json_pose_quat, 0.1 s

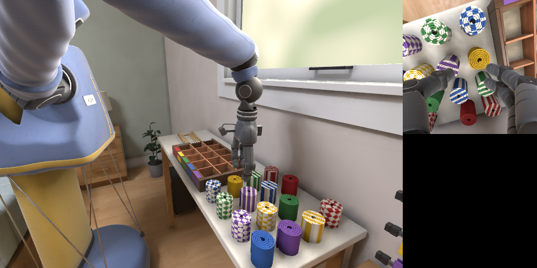R 729 -371 116, -1 6 -100, 8 100 6, 56, tips 0 -40 176, 15 39 178, -15 39 178. Base. Camera 530 -930 434, 11 94 -31, 99 -12 -3
{"arm": {"position": [0.729, -0.371, 0.116], "rotation": [0.008, -0.038, -0.999, -0.031], "gripper": 0.056, "thumb": [0.000, -0.040, 0.176], "index": [0.015, 0.039, 0.178], "middle": [-0.015, 0.039, 0.178]}, "base": [0.000, 0.000, 0.000]}

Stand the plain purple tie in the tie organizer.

{"arm": {"position": [0.743, -0.423, 0.116], "rotation": [0.004, -0.090, -0.996, -0.020]}, "base": [0.000, 0.000, -0.001]}
